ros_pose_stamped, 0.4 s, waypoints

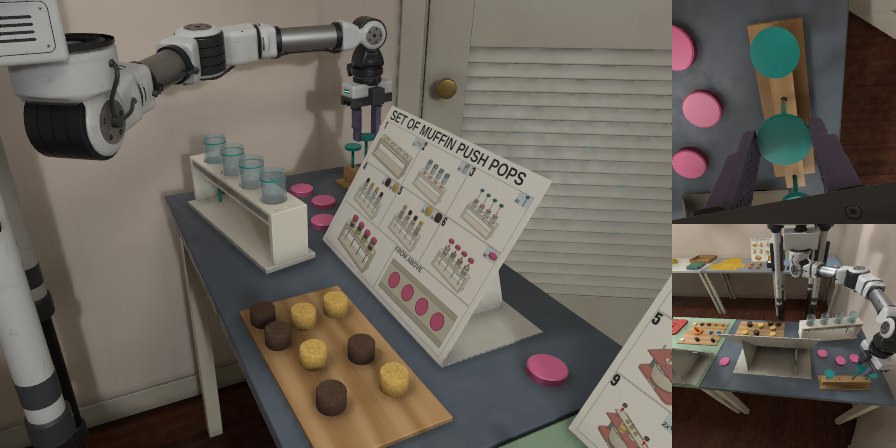R 856 233 148, 1 0 -100, 99 11 1, 40. Base. Camera 187 -840 550, 43 78 -45, 88 -48 0
pose: {position: {x: 0.8562, y: 0.2334, z: 0.1482}, orientation: {x: 0.668, y: 0.744, z: 0.001, w: 0.003}}
gripper: {position: 0.0402}
base: {forward: 0.0000, left: 0.0000, turn_left: 0.000}

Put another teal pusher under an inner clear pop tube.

pose: {position: {x: 0.7995, y: 0.2325, z: 0.2093}, orientation: {x: 0.668, y: 0.744, z: 0.000, w: 0.002}}
gripper: {position: 0.0344}
base: {forward: -0.0001, left: -0.0001, turn_left: 0.000}
